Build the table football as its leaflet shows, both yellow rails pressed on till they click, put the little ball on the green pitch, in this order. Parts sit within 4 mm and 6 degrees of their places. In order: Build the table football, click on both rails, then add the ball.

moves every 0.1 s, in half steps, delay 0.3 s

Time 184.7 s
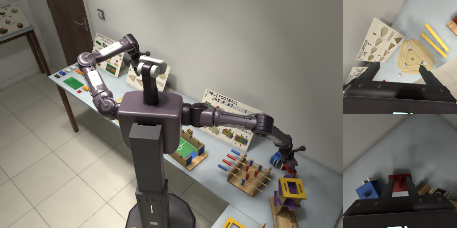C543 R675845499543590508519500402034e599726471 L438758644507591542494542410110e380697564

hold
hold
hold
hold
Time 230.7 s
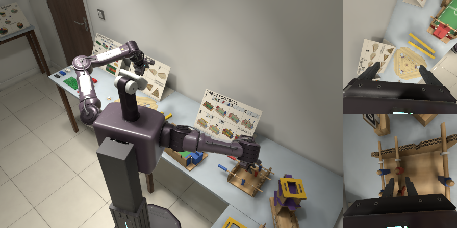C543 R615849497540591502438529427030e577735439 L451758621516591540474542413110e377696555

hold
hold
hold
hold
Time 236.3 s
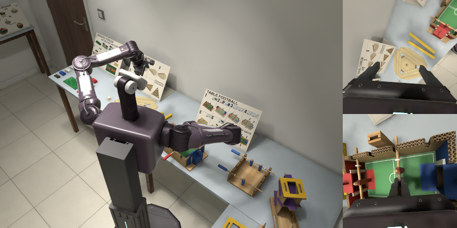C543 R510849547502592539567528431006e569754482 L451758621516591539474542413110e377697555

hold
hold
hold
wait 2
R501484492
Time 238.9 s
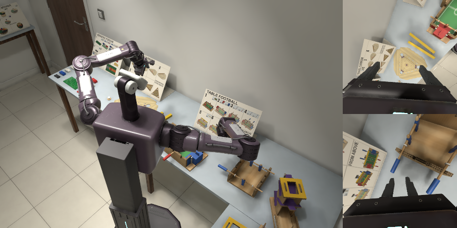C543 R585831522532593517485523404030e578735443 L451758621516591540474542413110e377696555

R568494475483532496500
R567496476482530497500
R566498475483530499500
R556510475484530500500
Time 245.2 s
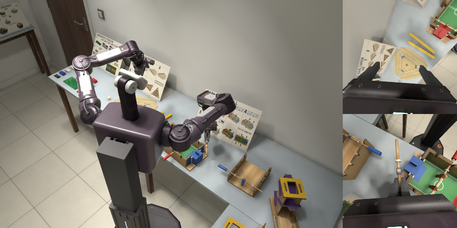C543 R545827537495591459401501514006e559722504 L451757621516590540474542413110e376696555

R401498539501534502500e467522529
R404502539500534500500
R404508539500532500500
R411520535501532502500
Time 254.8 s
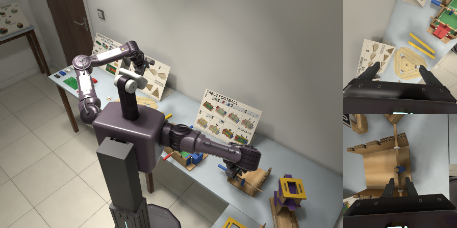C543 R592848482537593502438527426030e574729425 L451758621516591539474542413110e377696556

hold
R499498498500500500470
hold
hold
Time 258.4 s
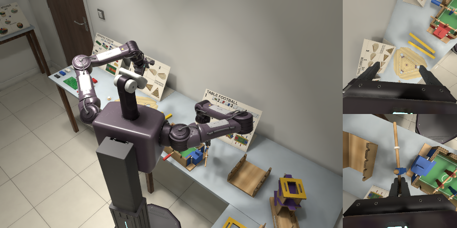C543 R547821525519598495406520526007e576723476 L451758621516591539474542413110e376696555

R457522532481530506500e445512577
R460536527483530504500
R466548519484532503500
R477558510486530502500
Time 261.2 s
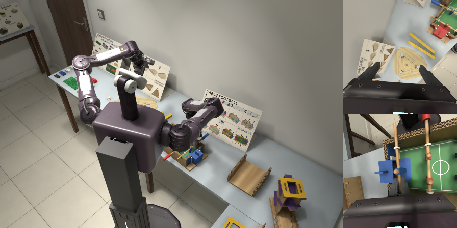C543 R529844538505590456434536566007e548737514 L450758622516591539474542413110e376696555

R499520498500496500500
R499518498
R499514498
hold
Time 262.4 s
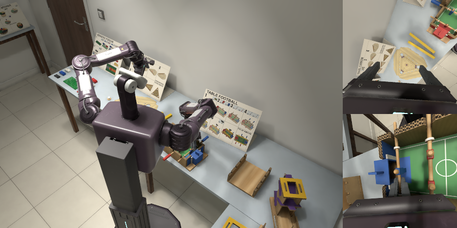C543 R529850538510587451436543563007e540741518 L450758621516591539474542413110e376696555

hold
hold
hold
R501484502 L499514496499494498460e508500503
R502466509 L499534493495488497460e511500504
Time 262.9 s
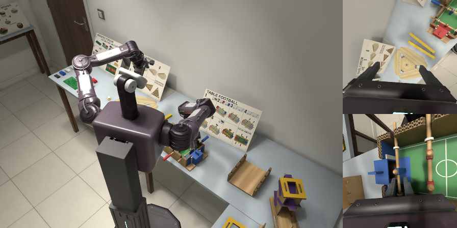C543 R529850538511586451436544563020e539742518 L450758622516591539474542413110e376696555

R509440516504498499500 L499560490490480495460e509516511
R521426518510498496500 L498582489488474492500e507534518
R542444503519496494500e553440472 L497596487487470488500e504544520
R560472480527492495500e585460445 L495598486487468488460
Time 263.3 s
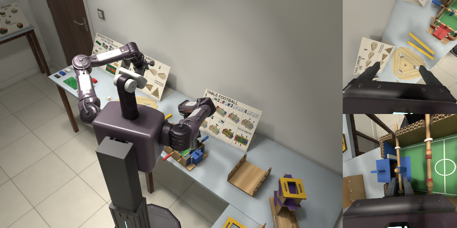C543 R529847539511586451436544563020e539739519 L450761621515591538479541411110e377695555

R563488472533492495500e596486419 L497596484488468486460e505530512
R560494472536492495500e587496411 L501594486488468486472e499562517
R557496474536490495500 L501594486490468485500e495578518
R556496475534490497500 L495600488490468485500
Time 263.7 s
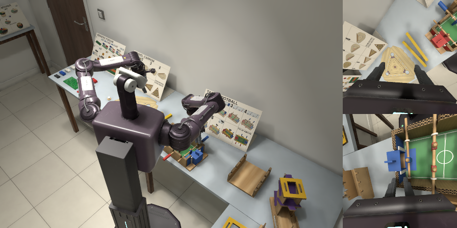C543 R539835539517593467434535567020e558727506 L449785619514594531506531405067e377705559

R560492474534490497500e562504388 L495596491493468485500
R567492468533490495500e553518369 L496596490493468485500e500534503
R576490460529492493500e541514364 L498596489493468482500e498554504
R587490454522494492500 L501592489496468483500
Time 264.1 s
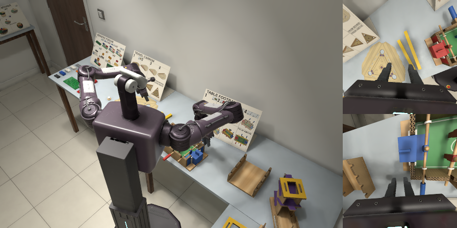C543 R551834534521597491431521569020e570725489 L449804617517595528529522407046e376717562

R589492449512496489500 L496598490496468483500
R587490448503498492500 L496594493497468481500
R589490447495500491500 L495590494498470483500
R590490445489502491500 L496580495500474484500
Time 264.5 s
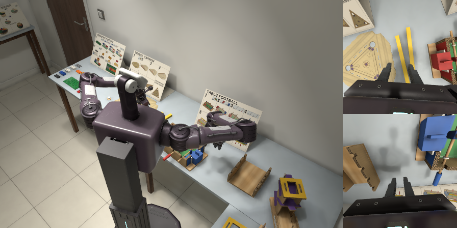C543 R568832526525596514427510568020e579728459 L449826615521594527554512416046e375729562

R589490444488502492500 L498556494501482489500
R587490445491504492500 L499532496500490494500
R587490445495502491500 L500514497
R587490448501500492500
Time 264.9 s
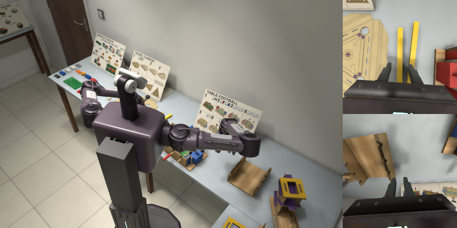C543 R588831514532594512428516567020e578729441 L449846613526592531572502431046e375742561

R580490452506498492500
R570490458510498494500 L496498498
R549490471509498495500e483508465
R528494484506498498500e491508481
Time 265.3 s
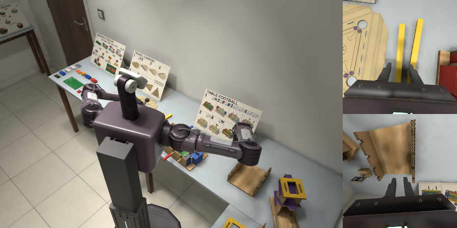C543 R610829501538592508429523567020e574729427 L449851613527591532575501434046e375745560

R513496494e498504494
R502498496502500499500
hold
R496498498
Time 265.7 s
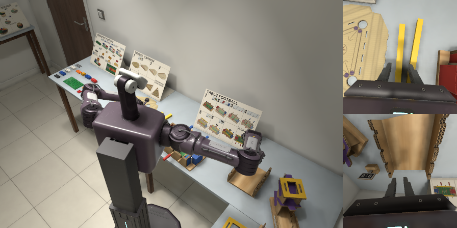C543 R620828496540591514429521567020e572731421 L449850613527591532575501434046e375745560

hold
hold
hold
R496496501
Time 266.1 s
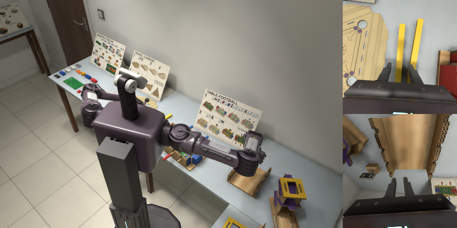C543 R620828496540590515429521567020e571731421 L449850613527591532575501434046e375744560

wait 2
R496498498
hold
L500504500
L502512506500500497500
R499498498 L505524509
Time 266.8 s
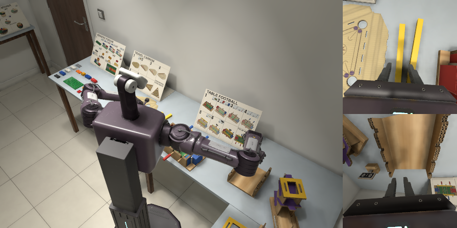C543 R620827496540590515429521567020e571731421 L449850613527591532575501434046e375744560

L508534512
L509536513
L506528510
L504518507
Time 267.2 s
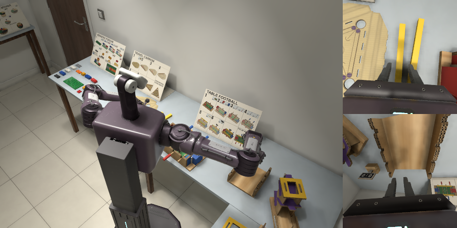C543 R620828496540590515429521567020e571731421 L450854614528591532575500434046e377746560

L503514503
L500510500
hold
hold
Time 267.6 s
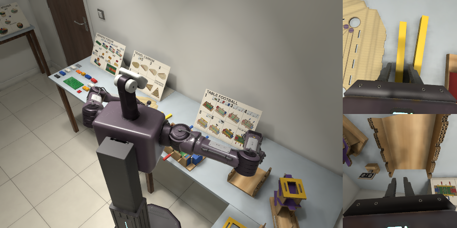C543 R620828496540590515429521567020e571731421 L452860617528591532575500434046e383751560

L497498500500500500460
L497498500500500500460
L499498498500500500460
hold
L499498498502500499462
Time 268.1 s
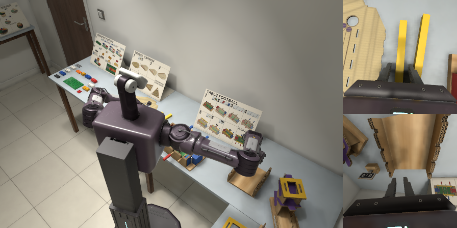C543 R620828496540590515429521567020e571731421 L452862617528591532575500434046e384752560

hold
hold
hold
hold
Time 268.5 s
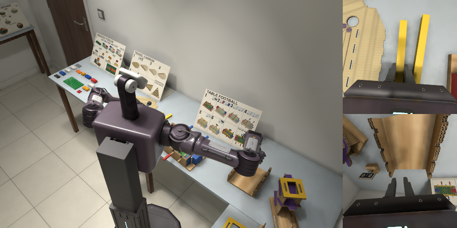C543 R620828496540590515429521567020e571731421 L452861617528590532575500434020e384752560

hold
L499486498
L499470498500502500500
L499448498500512500500
L500432497500524500500
L502422493499532498500
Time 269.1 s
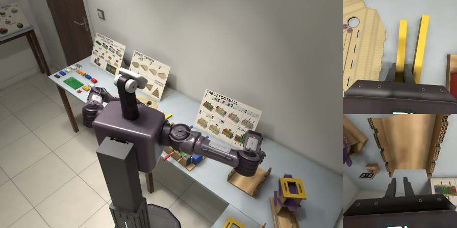C543 R620828496540590515429521567020e571731421 L452860617528590532575500434020e383751560

L504420486499536498500
L510426475500536500500
L518434460500536500500
L527450442500536500500e494462502
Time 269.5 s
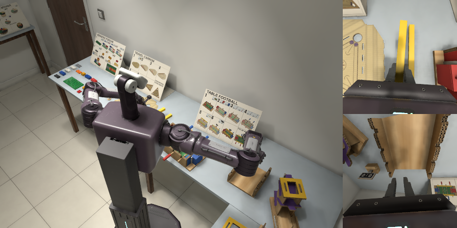C543 R620828496540590515429521567020e571731421 L453845616534590526561500421020e377743561

L532468433500536500500e504472505
L535482427498536501500e508486503
L535492424498536501500
L535498422499536498500
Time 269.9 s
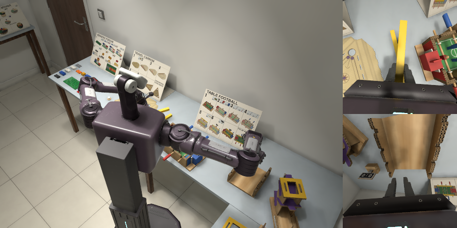C543 R620828496540590515429521567020e571731421 L459831604540590515533500406020e373732561

L535498422499536498500
L534498423500534500500
L534496423500536500500
L534498423500536500500
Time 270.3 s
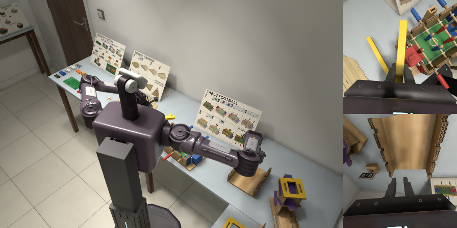C543 R620828496540590515429521567020e571731421 L466830589542591504510500400020e375731562

L534498423500536500500
L534498423499536498500
L534496423499536498500
L532496421500534500500
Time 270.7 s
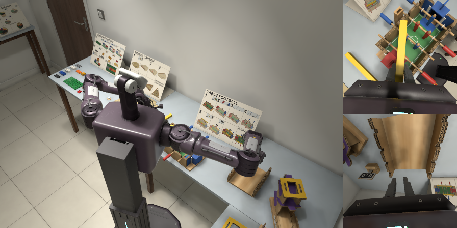C543 R620828496540590515429521567020e571731421 L474830572541591492482500402020e380731563

L531496423500534500500
L532498424500536500500e558494505
L532502424500536500500e561498503
L527516437500532500500e558508500
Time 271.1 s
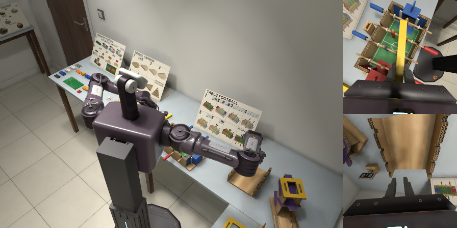C543 R620828496540590515429521567020e571731421 L482830555538591481456500410020e388730565

L517530453499528498500e551514498
L508530472499520498500e534516497
L499524490500510500500
L497514497500504500500
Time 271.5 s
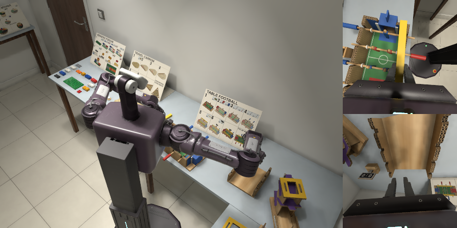C543 R620828496540590515429521567020e571731421 L489833540531591472434499425020e400731566

hold
hold
hold
hold
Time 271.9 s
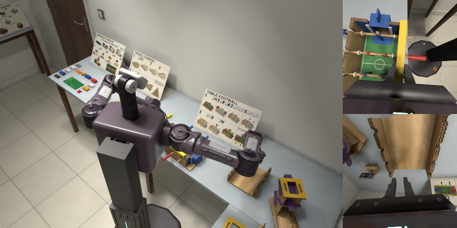C543 R620827496540590515429521567020e571731421 L489837538529590469429499430020e405733565

L500506500502500499500
L500514500
L499514498
L499508498
L497506500
L497508500
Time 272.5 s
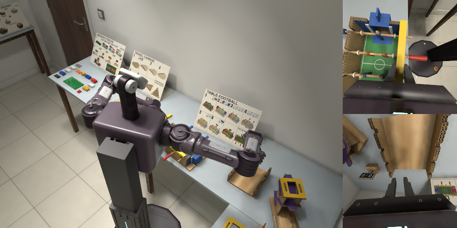C543 R620828496540590515429521567020e571731421 L490839538530591470429500430020e406734565

L496508498
L497508500
hold
hold
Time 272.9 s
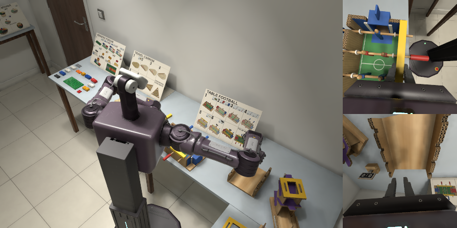C543 R620828496540590515429521567020e571731421 L490841538530591470429500430020e406736565

hold
L499504498
L499508498
L500512497
L500518497
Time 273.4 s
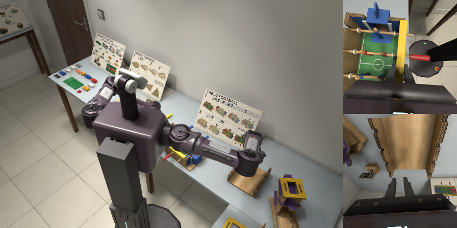C543 R620828496540590515429521567020e571731421 L490842538530591470429500430020e407736565

L500524497
L500528497
L500528497
hold
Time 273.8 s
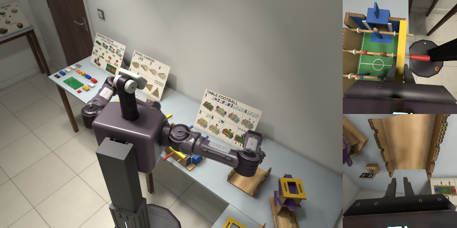C543 R619827496540590515429521567020e572731421 L490842538530591470429500430020e407737564

L500520497
L499512498
L499506498
L499500498
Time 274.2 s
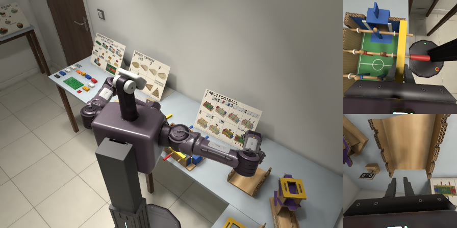C543 R619827496540590515429521567020e572731421 L490843538530590469429500430020e407737564

L499496498
hold
L500494500
hold
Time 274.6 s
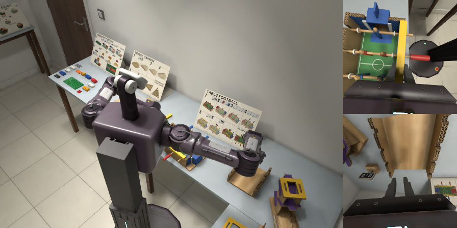C543 R620828496540590515429521567020e572731421 L490843538530590469429500430020e407737565

hold
hold
L497498500
L497500500503500500513
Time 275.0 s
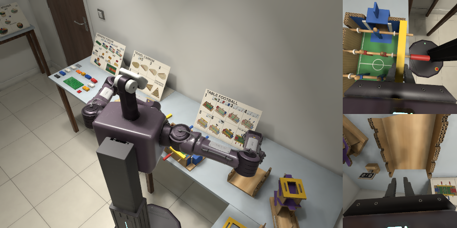C543 R620827496540590515429521567020e571731421 L490842538530590469429500430020e407737565

hold
hold
hold
hold
hold
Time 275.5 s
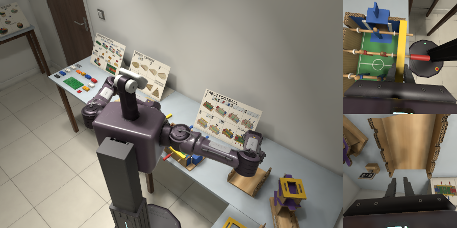C543 R620827496540590515429521567020e571731421 L490843538530591470429500430020e407737565

hold
hold
hold
L494486502
L487470509500498500500
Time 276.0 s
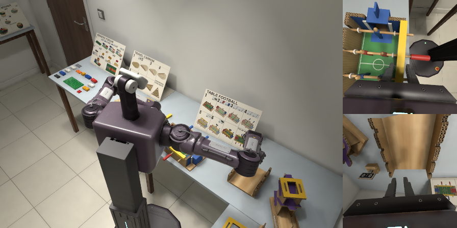C543 R620828496540590515429521567020e571731421 L490842538529591470429500430033e407736565

L480458520502488499500
L474454531502478499513
L469464538504472499500
L467480545508468501500
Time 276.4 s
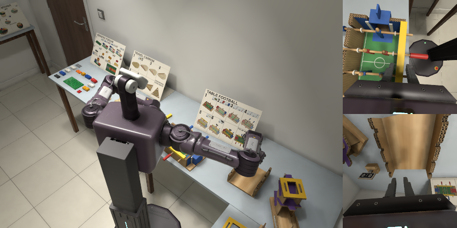C543 R620828496540590515429521567020e571731421 L488838540530591471430500429033e405734565

L466492546510466502500
L467498547511468501500
L467500547511468501500
L466500546513466502500
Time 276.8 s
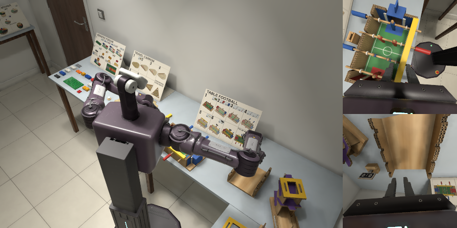C543 R620827496540590515429521567020e571731421 L482832549535592483448504415041e393730566

L466500546513466502500
L464500547511468504500
L463500548510468502500e483494496
L463498548510466502500
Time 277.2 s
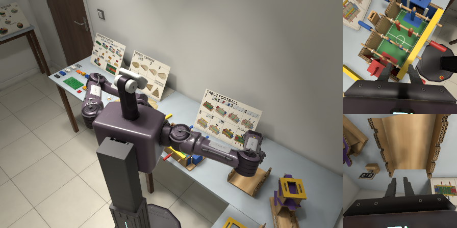C543 R620828496540590515429521567020e571731421 L475832560536593501471512405046e385730565

L461498550506464500500
L461498553502466499500
L455500555496466495500
L457500554492466491500
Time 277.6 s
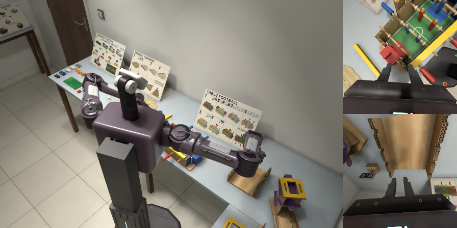C543 R620828496540590515429521567020e571732420 L466832572532593517500519402046e378729563

L458504555491468489500
L461508555489470488500
L469518556489470488500
L478530554492468488500
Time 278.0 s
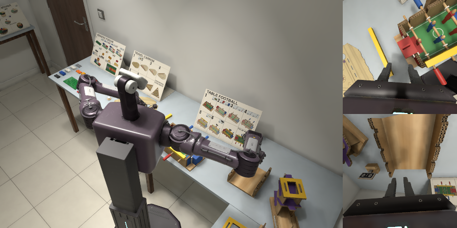C543 R620827496540590515429521567020e571732420 L458832584532592521523514404046e372730561

L488542547494466490500
L497550540495466491500
L505552530498470494500
L508546522500472497500
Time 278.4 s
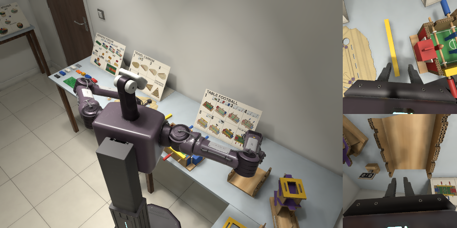C543 R620827496540590515429521567020e571732420 L452838596534591522547504412046e367734559

L509534513502480499500
L507522508502490499500e527510506
Le517502504
hold
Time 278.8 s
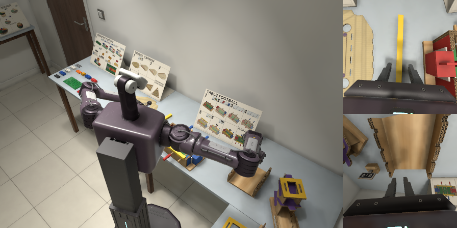C543 R620828496540590515429521567020e571732420 L454849602532591528565500424046e373742560

L496500498500500500500
hold
L499500498
L503506500
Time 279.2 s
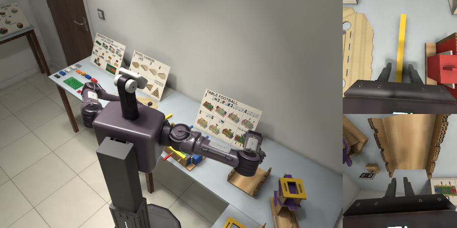C543 R620828496540590514429521567020e571731421 L455851603532590529567500426046e376743561

L505518506
L509530511
L512536511
L509530511
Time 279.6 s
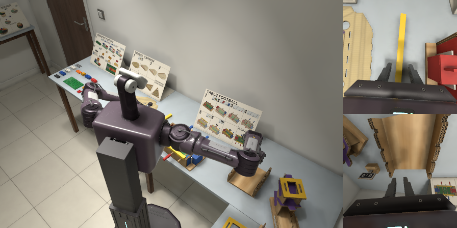C543 R620828496540590515429521567020e571731421 L456852604532590529567500426046e376743561

L505524506
L503516503
L501512502
L501506502
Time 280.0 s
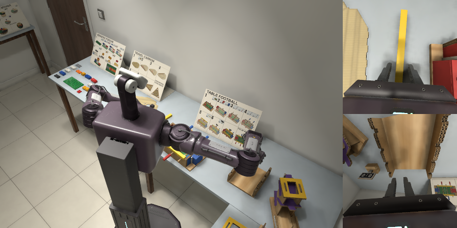C543 R620828496540590515429521567020e571731421 L458859606532590529567500426046e382748561

hold
L497500500500500500460
L499500498500500500460
L499500498500500500460
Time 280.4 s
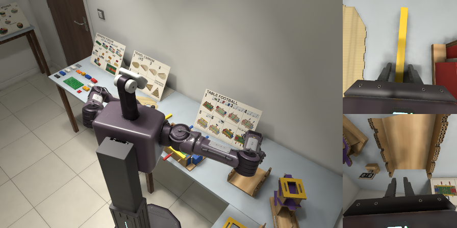C543 R620827496540590515429521567020e571731421 L459862607532590529567500426046e384750561

hold
L497500500500500500462
hold
hold
hold
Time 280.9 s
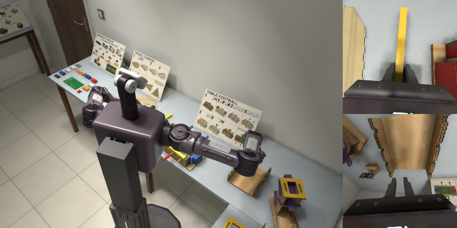C543 R620828496540590515429521567020e572731421 L459862607531590529567500426021e385750561

hold
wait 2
L497484500
L499468498500502500500
L502452499500512500500
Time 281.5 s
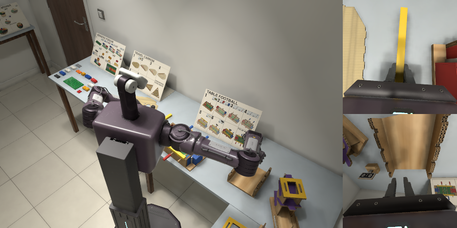C543 R620828496540590515429521567020e571731421 L459862607532590529567500426020e384750561

L500442494500526500500
L499434496499532498500
L500434494499536498500
L505434493500536500500
